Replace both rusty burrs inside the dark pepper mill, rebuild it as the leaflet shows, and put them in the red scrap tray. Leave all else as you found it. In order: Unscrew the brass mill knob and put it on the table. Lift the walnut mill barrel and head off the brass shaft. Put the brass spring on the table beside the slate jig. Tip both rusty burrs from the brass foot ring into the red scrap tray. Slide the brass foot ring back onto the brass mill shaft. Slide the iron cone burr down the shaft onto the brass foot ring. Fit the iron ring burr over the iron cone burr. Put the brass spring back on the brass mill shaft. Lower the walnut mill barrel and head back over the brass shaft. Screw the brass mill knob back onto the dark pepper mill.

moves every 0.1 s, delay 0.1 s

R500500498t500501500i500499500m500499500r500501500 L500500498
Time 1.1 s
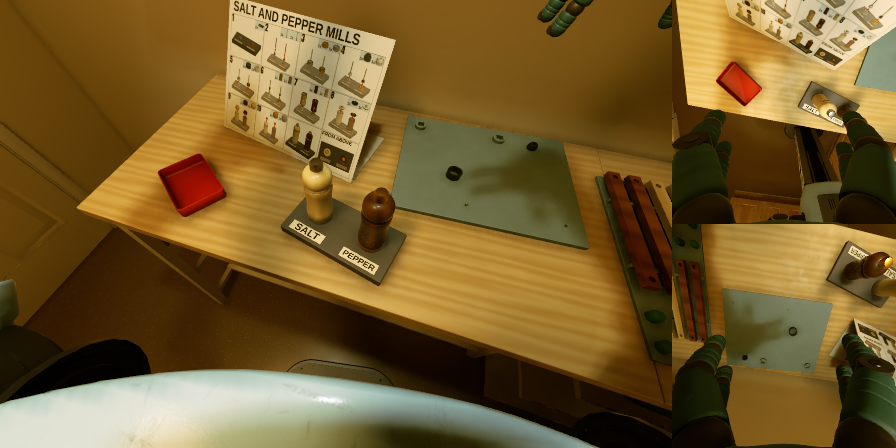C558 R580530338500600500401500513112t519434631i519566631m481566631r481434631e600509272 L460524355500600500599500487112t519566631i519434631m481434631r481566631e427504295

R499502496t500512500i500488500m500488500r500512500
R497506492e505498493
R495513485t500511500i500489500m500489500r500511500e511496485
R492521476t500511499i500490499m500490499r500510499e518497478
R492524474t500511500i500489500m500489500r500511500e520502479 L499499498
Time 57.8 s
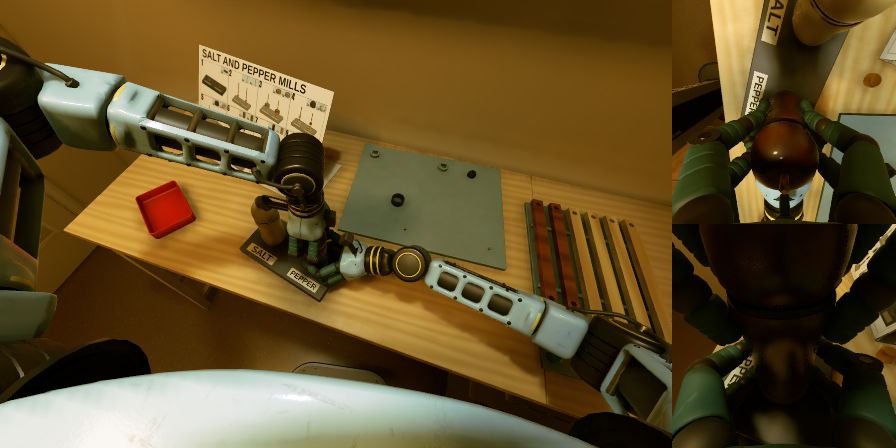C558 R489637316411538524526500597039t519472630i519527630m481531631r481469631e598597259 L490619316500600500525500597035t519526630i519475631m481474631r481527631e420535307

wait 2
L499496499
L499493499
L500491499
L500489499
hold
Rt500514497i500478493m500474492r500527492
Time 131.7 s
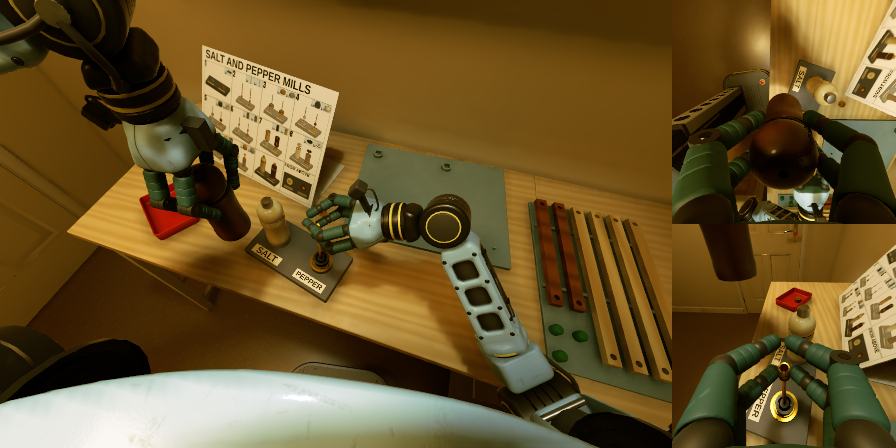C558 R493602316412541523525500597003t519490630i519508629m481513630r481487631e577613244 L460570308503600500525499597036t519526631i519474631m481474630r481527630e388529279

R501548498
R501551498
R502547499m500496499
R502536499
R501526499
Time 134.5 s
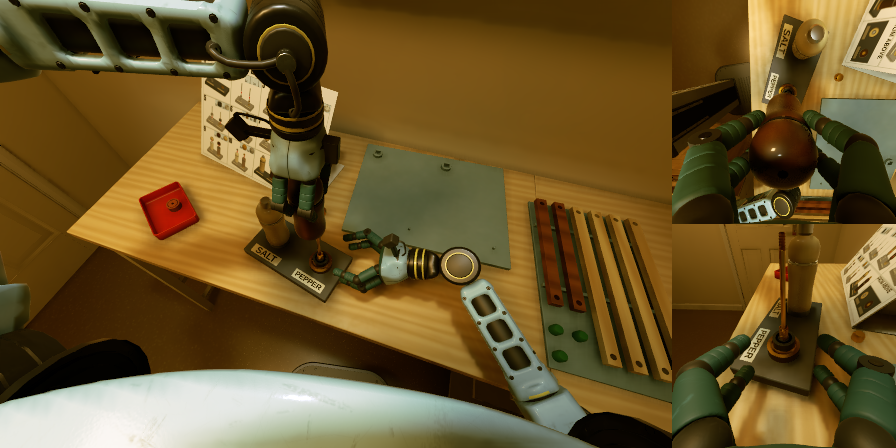C558 R508629311410537524526500597065t519459631i519541631m481540631r481459631e584612227 L492584314497600499525501597035t519526630i519474631m481474630r481527630e418521303

L503553502
L501542501
L500529500
L500515499
L500506499
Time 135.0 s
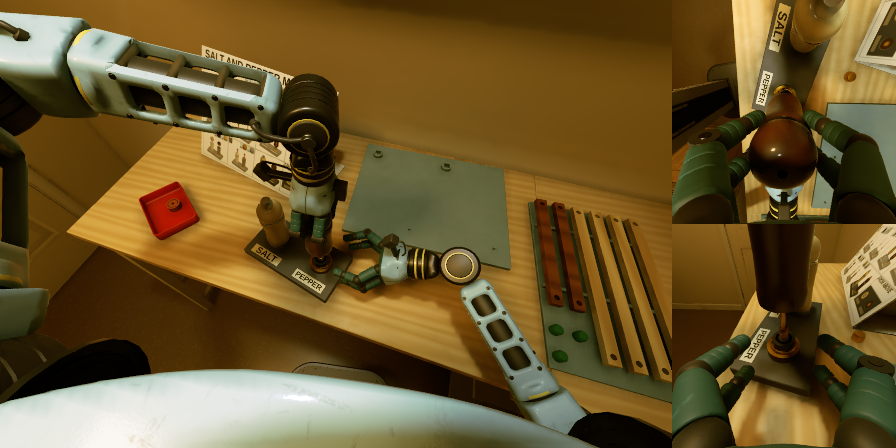C558 R508630311410537524526500597065t519459631i519541631m481540631r481459631e585612227 L493601315498600500525501597035t519526630i519474631m481473630r481527630e421527306

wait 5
R499500499
hold
Li501518495
R499499500 Li501518495
Li501518495
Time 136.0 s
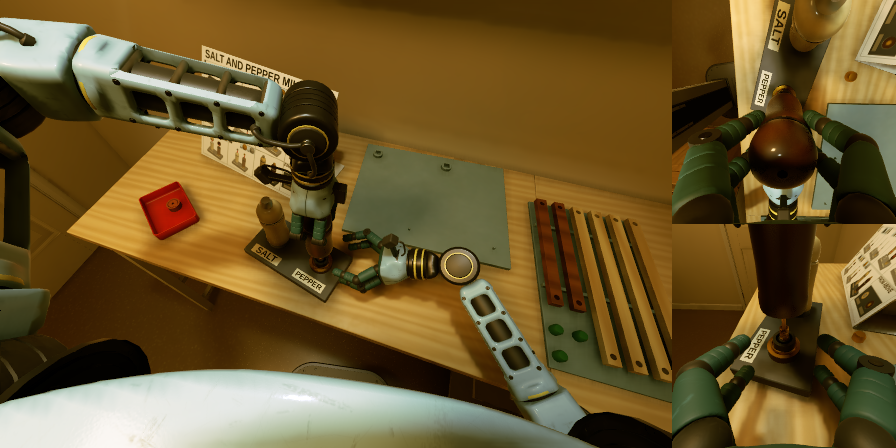C558 R508630311410537524526500597065t519459631i519541631m481540631r481459631e585612227 L493602315498600500526500597035t519526630i519474631m481473630r481527630e421528306

Li501518495
Li501518495
L499502499i501518495
L499504499499500499500i501518495
L499506499i501518495
L499506499t499490498i501518495
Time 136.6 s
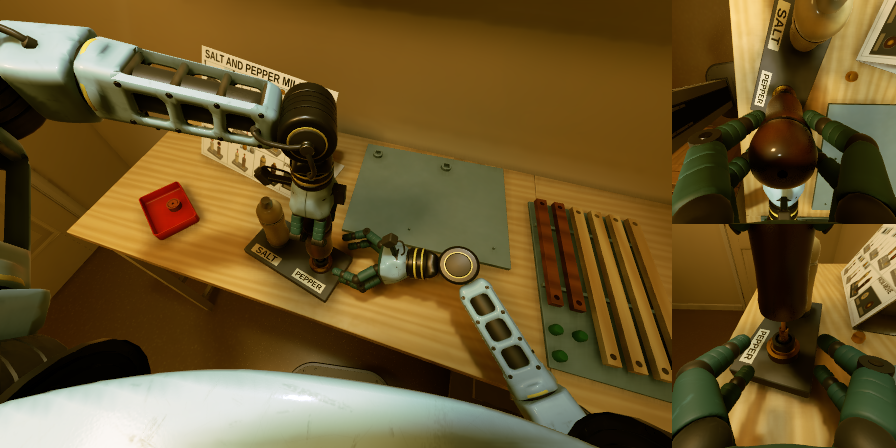C558 R508629312410537524526500597065t519459631i519541631m481540631r481459631e585612227 L493603315499600499526501597035t519526630i519474631m481473630r481527630e421529306

L500507499i501518495r501478493
L500508498i501518495r501478493
L500509498
L500510499
L500509499
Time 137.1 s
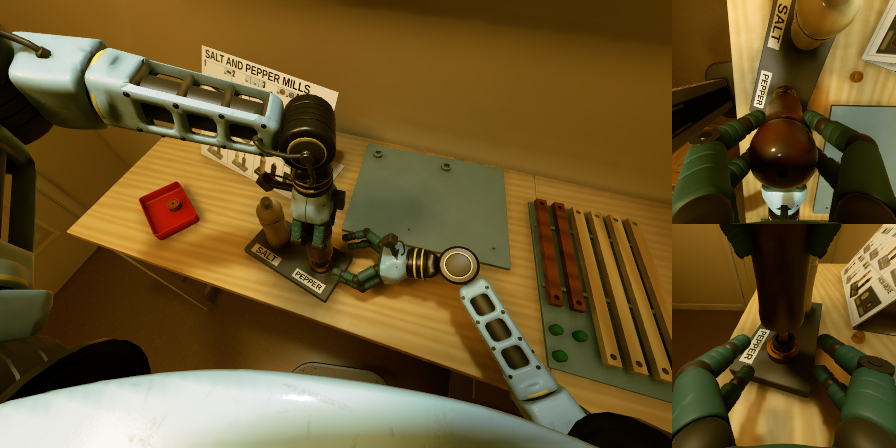C558 R508629312410537524526500597065t519459631i519541631m481540631r481459631e585612227 L493607315499600499526501597035t519526631i519474631m481473630r481527630e421530307

L500507499i501517495m501520494r501479493
L500504499
hold
hold
hold
L499505499
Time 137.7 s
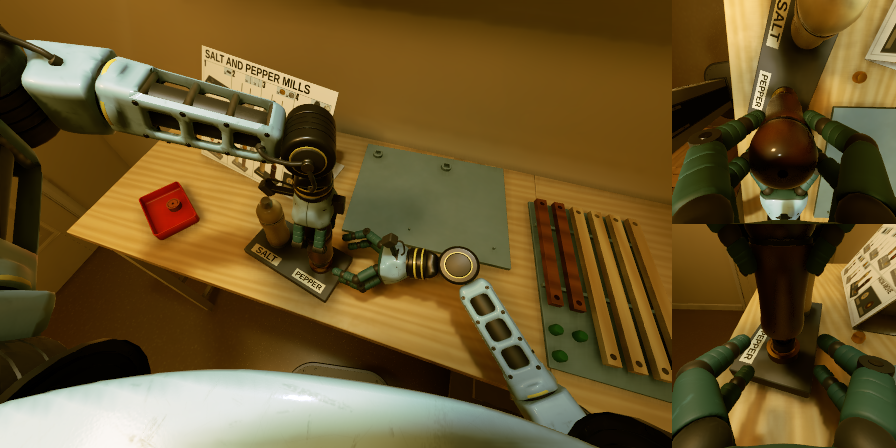C558 R508629312410537524526500597065t519459631i519541631m481540631r481459631e585612227 L493609315499600499526501597035t519526631i519474631m481473630r481527630e421531307

L499512499501500501500e505502502
L500518499e505503503
L500519499
L500517499
L500513498
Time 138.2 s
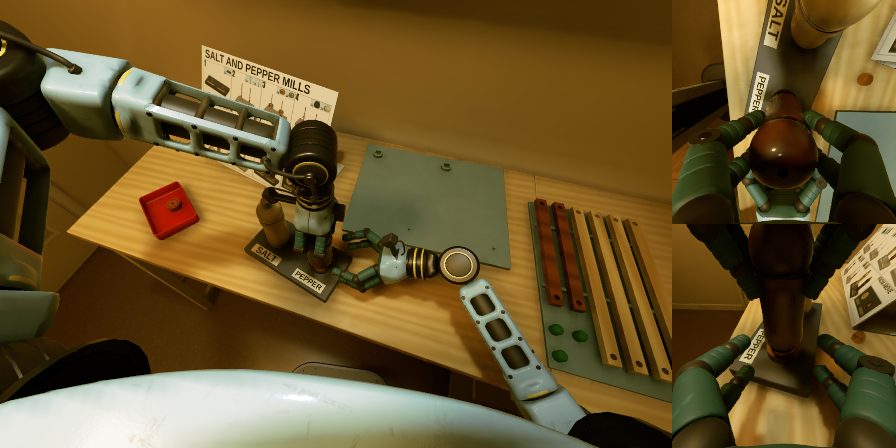C558 R508629312410537524526500597065t519459631i519541631m481540631r481459631e585612227 L493615315498600500525501597035t519526631i519474631m481473630r481527630e423533308

L500510499
R500500498 L500508499
L500507499
L499505499
hold
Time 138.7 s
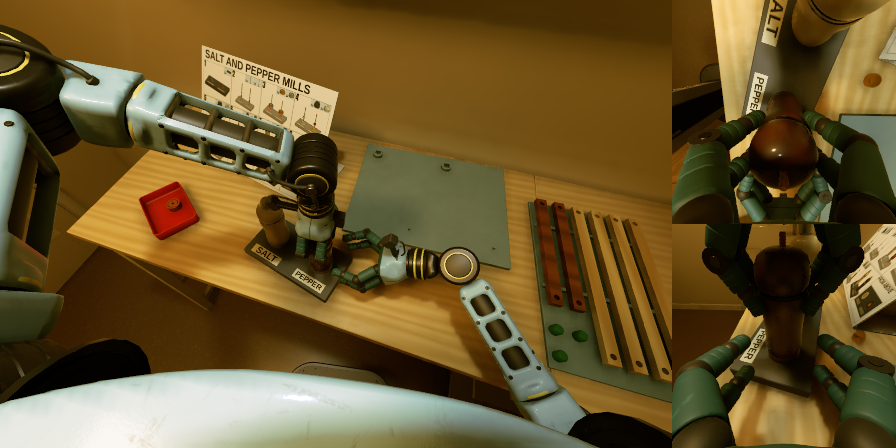C558 R508630312410537524526500597065t519459631i519541631m481540631r481459631e585612227 L493619315498600500526501597035t519526631i519474631m481473630r481527630e424535309

hold
L500500499
L500498499
L500496499
L500494499
L500494499
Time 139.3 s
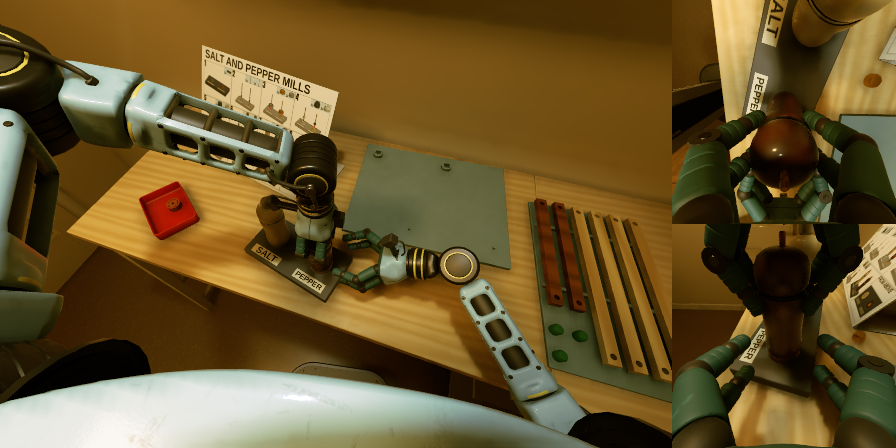C558 R508630312410537524526500597065t519459631i519541631m481540631r481459631e585612227 L493619315498600500526501597035t519526631i519474631m481473630r481527630e424535309

hold
hold
hold
L500501499
L500503499t499493499i501513497m501515496r501484496
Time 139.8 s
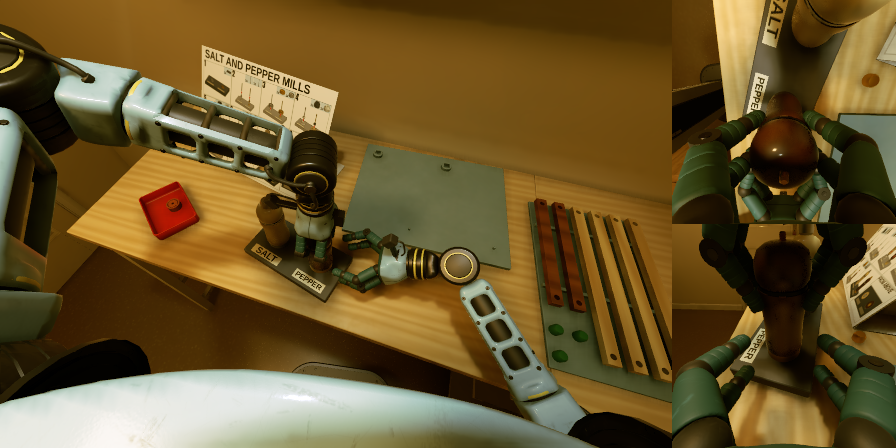C558 R508630311410537524526500597065t519459631i519541631m481540631r481459631e585612227 L493618315498600500526501597035t519526631i519474631m481473630r481527630e424535309

L500503498t500498499i500504499m500505499r500495499
Lt500501500i500499500m500499500r500501500
Lt500503500i500497500m500497500r500503500
Lt500505500i500495500m500495500r500505500
Lt500511500i500489500m500490500r500510500
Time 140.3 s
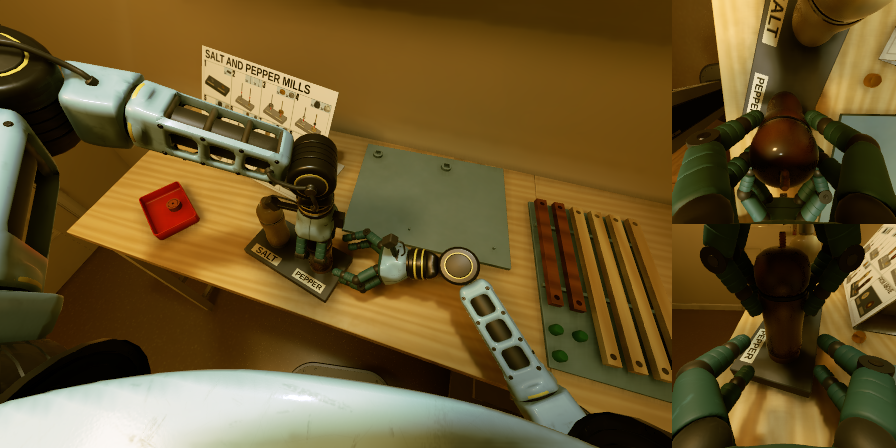C558 R508630311410537524526500597065t519459631i519541631m481540631r481459631e585612227 L493619315498600500526501597042t519529631i519471631m481470631r481530630e424535309

Li500491500m500492500
Lt499505500i500494500m500495500r500505500
Li500498500r500501500
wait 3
L500491499
L500480499
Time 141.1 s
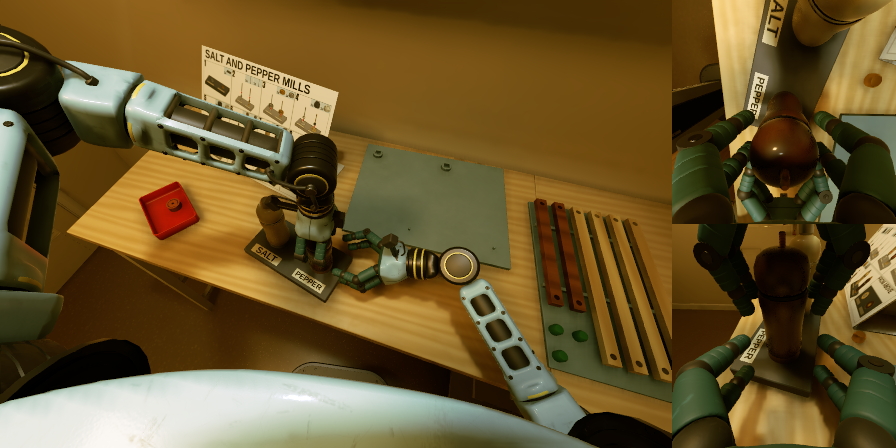C558 R508630312410537524526500597065t519459631i519541631m481540631r481459631e585612227 L493619315498600500526501597058t518537631i519463631m481463631r481537630e424535309

L500461499
R500498499 L500448501t500494500i500506500m500506500r500494500
R504494498 L501448514500503500500t500488500i500512500m500512500r500488500
R509488497 L503460529499506500500t500497500i500504500m500504500r500496500
R516478495 L505484547499509499500t500490498i500517496m500517497r500483497
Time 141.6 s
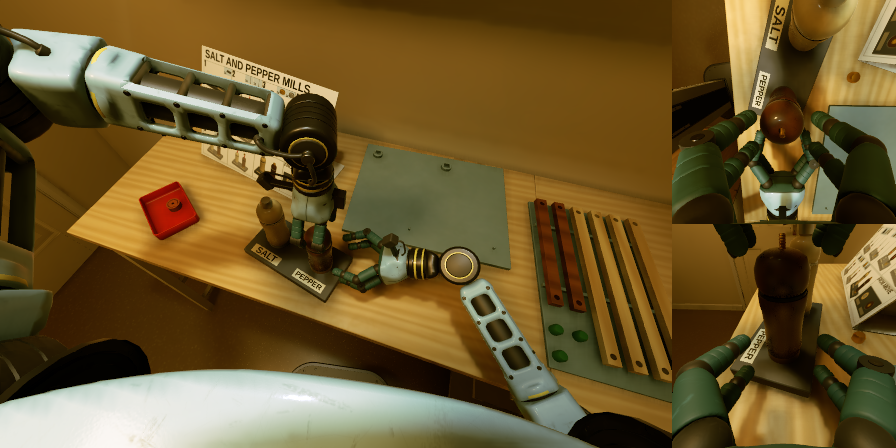C558 R508629312410537524526500597065t519459631i519541631m481540631r481459631e585612227 L493603317498600500526500596049t518532631i519467631m481467631r481533631e421529307

R522469494 L506507558500512499500t500496500i500505500m500505500r500496500e518511509
R526463493 L506525562501513499500t500498500i500501500m500501500r500499500e521518511
R527462492 L505535560501513499500t500492499i500511498m500511498r500489498e527524513
R522468492500499500500 L504545552501512499500t500499501i500499501m500499501r500501501
R515476494 L503554543502511499500m500498501r500501501
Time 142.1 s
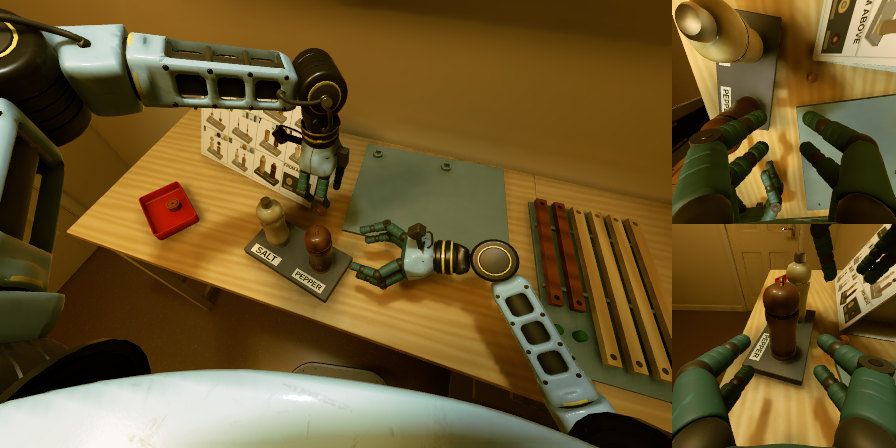C558 R519615309411538524526500597065t519459631i519541631m481540631r481459631e594608224 L496607343499600498544502590027t518522630i519480630m481480630r481521630e430536311

R508487496 L502561528502508499500
L500563516
L499554506
L499539501
L499522499
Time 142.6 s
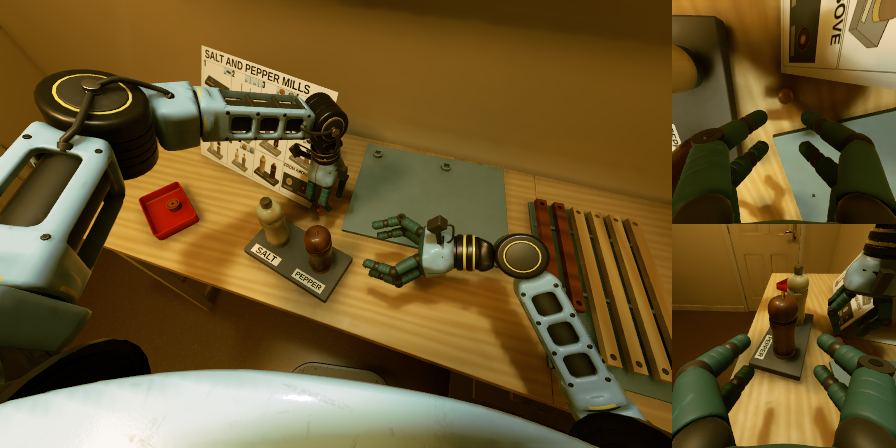C558 R522610308410538524525500597065t519459631i519541631m481540631r481459631e595607224 L497630352500600498551501586033t518524632i519476631m481475631r481524631e437548313

hold
hold
hold
hold
hold
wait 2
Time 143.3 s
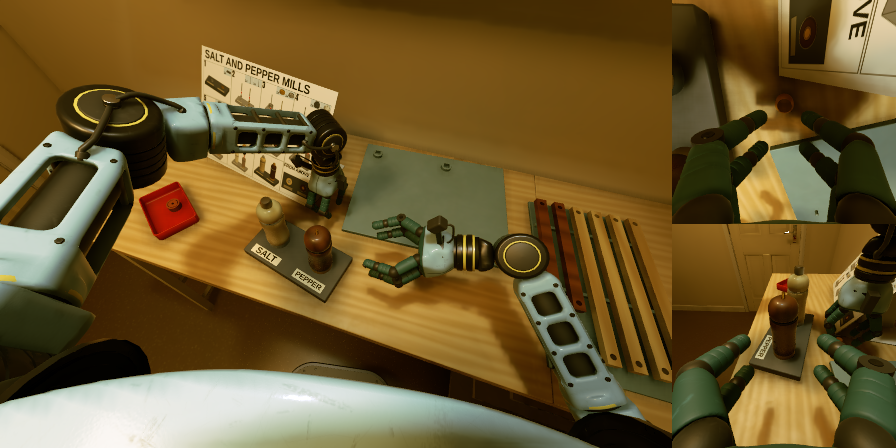C558 R522610308410538523525500597065t519459631i519541631m481540631r481459631e595607224 L497636353500600500551500586033t518524632i519476631m481475631r481524631e438551313

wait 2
L499506500
L498513500
L498519500
L499521499
L499519499
L499516499
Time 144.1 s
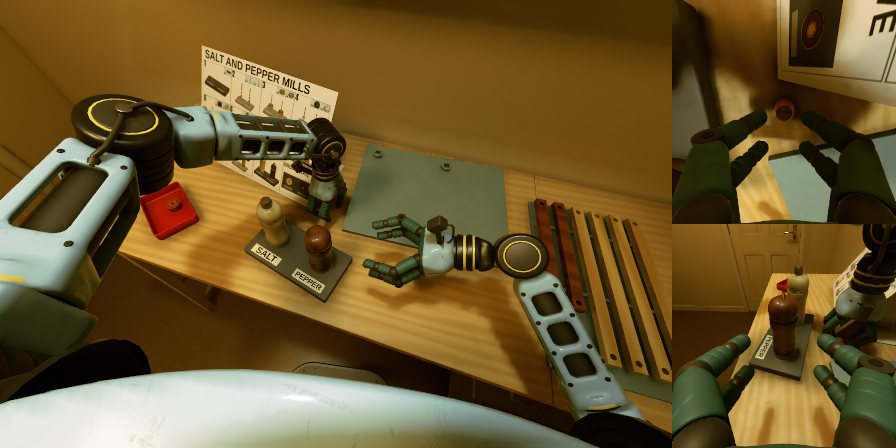C558 R522610308410538523525500597065t519459631i519541631m481540631r481459631e595607224 L496643353500600500551500586033t518524632i519476631m481475631r481524631e440556313

L500510499
hold
hold
Lt500494500i500506500m500506500r500494500
Lm500510500r500490500
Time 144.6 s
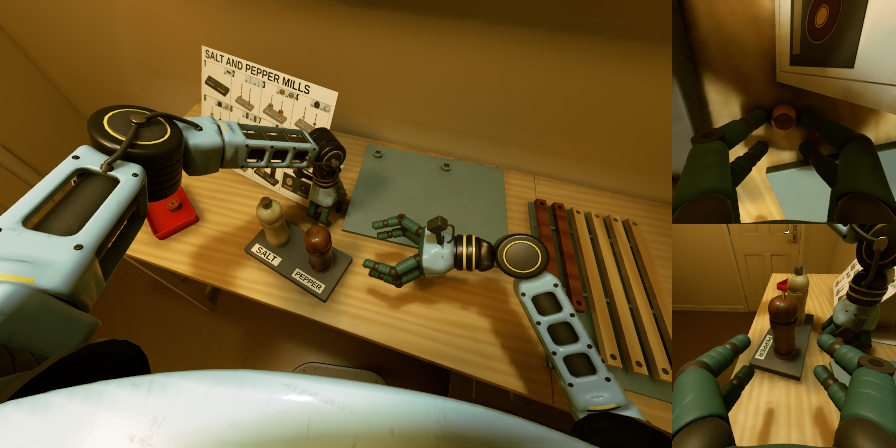C558 R522610308410538523525500597065t519459631i519541631m481540631r481459631e595607224 L496646353500600500551500586033t518524631i519476631m481475631r481524631e441557313

Lt500494500i500506500m500505500r500495500
Lt500494500i500506500m500505500r500495500
Lt500494498i500508498m500507498r500494498
Lt500488495i500518493m500517494r500484494
L499500499t500485493i500524489m500521490r500479490
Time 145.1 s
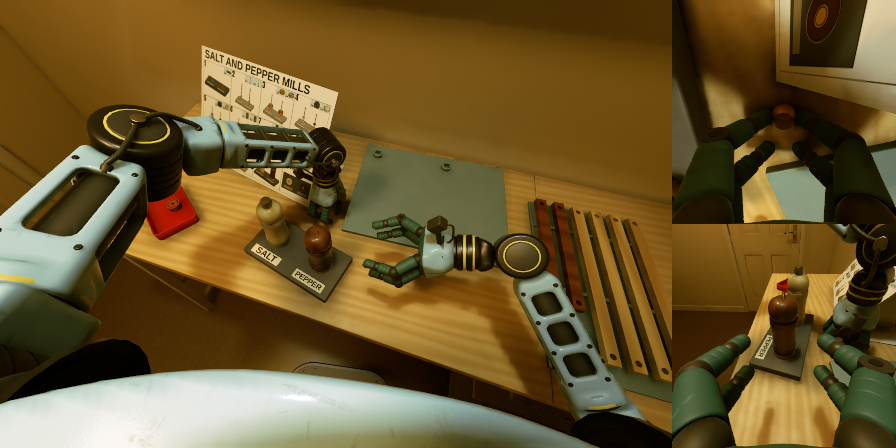C558 R522610308410538523525500597065t519459631i519541631m481540631r481459631e595607224 L496646353500600500551500586020t518517632i519481632m481484631r481516631e440557313

Lt500488495i500521491m500514494r500486494
Lm500507497r500492497
Lt500489497i500519493m500506498r500494498
L499498499t500490497i500518493m500505498r500495498
L499490499
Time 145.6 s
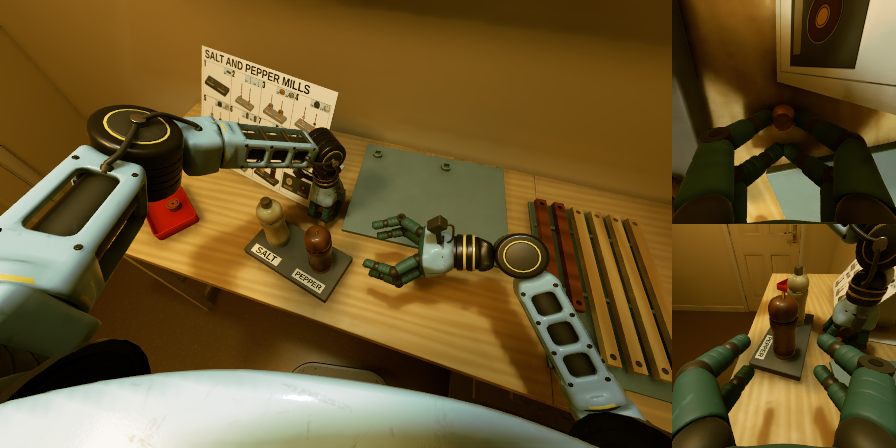C558 R522610308410538523525500597065t519459631i519541631m481540631r481459631e595607224 L496646353500600500551500586018t518516631i519482631m481494628r481506627e440557313

L499480499t500491497i500516494m500504498r500497499
L500473499t500492497i500514495m500502499r500498499
L500472499i500513495m500501499r500499499
L499480499t500493498m500501500r500499500
Li500512496m500501500r500499500
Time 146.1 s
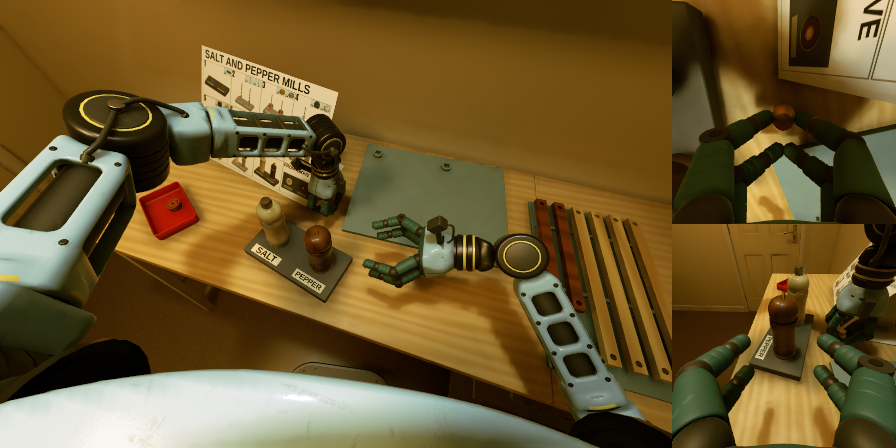C558 R522610308410538523525500597065t519459631i519541631m481540631r481459631e595607224 L496637353500600500551500586018t518516631i519482631m481493628r481507628e438552313

Li500513496
hold
Li500512496m500501500r500499500
L500498499t500494498i500511496m500500499r500501500
L500491499m500499500
L500479499i500510496
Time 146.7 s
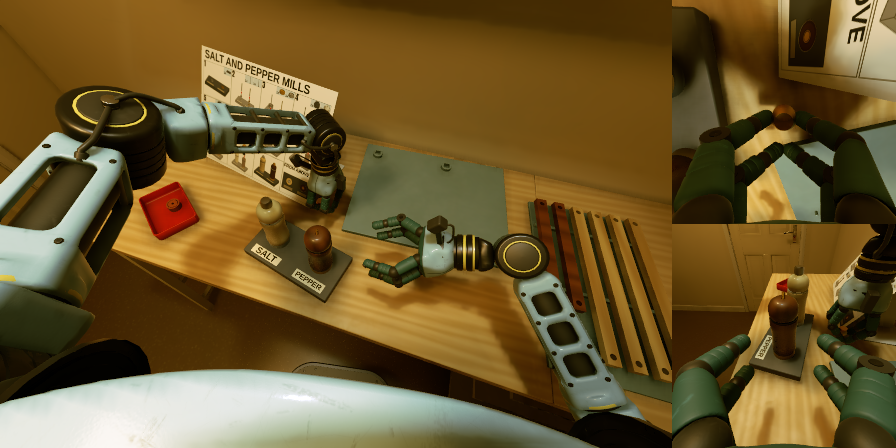C558 R522610308410538523525500597065t519459631i519541631m481540631r481459631e595607224 L496636353500600500551500586018t518517631i519482631m481493628r481508628e438551313

L499460499
L499444498500499500500t500493498i500511496m500501500r500499500e493469499
L501437492500490500500i500512496
L502440484500479500500m500502499r500498499
R500499499 L503454474500463500500
